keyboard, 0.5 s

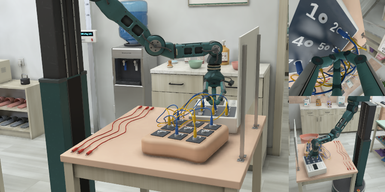R 285 437 1584, -10 76 -65, -11 -65 -75, 0, tips 0 -3 152, 10 6 152, -9 5 152. Base. Camera 552, -1 24 97, 100 4 0

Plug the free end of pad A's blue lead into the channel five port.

> z4 thumb 0 4 -3 index -6 -3 -5 middle 6 -4 -5
